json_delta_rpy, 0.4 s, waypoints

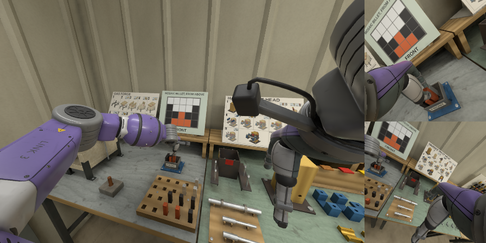R 409 -17 1102, 0 0 -100, 100 0 0, 96, tips 15 -12 123, 21 106 124, 4 106 125, -13 107 122. L 679 366 881, 10 16 -98, -93 -35 -15, 2, tips 15 -34 124, 17 -57 125, 7 -45 62, -10 -42 56. Base. Camera 188 45 1280, 82 46 -34, 49 -87 0

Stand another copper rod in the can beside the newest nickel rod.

{"right": {"position": {"x": -0.8, "y": 0.0, "z": 0.6}, "thumb": {"thumb_x": 0.0, "thumb_y": 0.1, "thumb_z": 0.0}}, "left": {"position": {"x": -2.2, "y": 8.0, "z": -34.0}, "rotation": {"roll": 4.2, "pitch": 0.3, "yaw": 0.6}, "grip": 0.00, "thumb": {"thumb_x": 5.0, "thumb_y": -27.0, "thumb_z": -11.0}, "index": {"index_x": 3.9, "index_y": 25.3, "index_z": -12.8}, "middle": {"middle_x": 0.0, "middle_y": 0.0, "middle_z": -0.1}, "ring": {"ring_x": 0.0, "ring_y": 0.0, "ring_z": -0.1}}, "base": {"forward": -0.3, "left": 0.0, "turn_left": 0.0}}
